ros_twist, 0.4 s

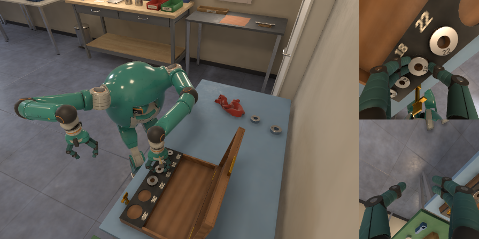R 385 -396 164, 1 1 -100, 30 95 1, 53, tips 0 -36 145, 12 34 147, -12 35 146. L 553 -127 57, 0 -1 -100, -30 -95 1, 35, tips 0 26 145, 12 -25 146, -12 -27 146. Base. Camera 1128 -369 931, -63 39 -67, 53 85 0

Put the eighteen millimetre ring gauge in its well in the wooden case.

right_twist: {linear: {x: 0.000, y: 0.000, z: 0.000}, angular: {x: 0.00, y: 0.00, z: 0.00}}
right_gripper: {position: 0.053}
right_thumb: {thumb_x: 0.000, thumb_y: 0.000, thumb_z: 0.000}
right_index: {index_x: 0.000, index_y: 0.000, index_z: 0.000}
right_middle: {middle_x: 0.000, middle_y: 0.000, middle_z: 0.000}
left_twist: {linear: {x: 0.000, y: 0.003, z: 0.016}, angular: {x: 0.00, y: 0.00, z: 0.00}}
left_gripper: {position: 0.039}
left_thumb: {thumb_x: 0.000, thumb_y: 0.048, thumb_z: 0.013}
left_index: {index_x: 0.000, index_y: -0.034, index_z: 0.008}
left_middle: {middle_x: 0.000, middle_y: -0.045, middle_z: 0.010}
cmd_vel: {linear: {x: 0.000, y: 0.000}, angular: {z: 0.000}}
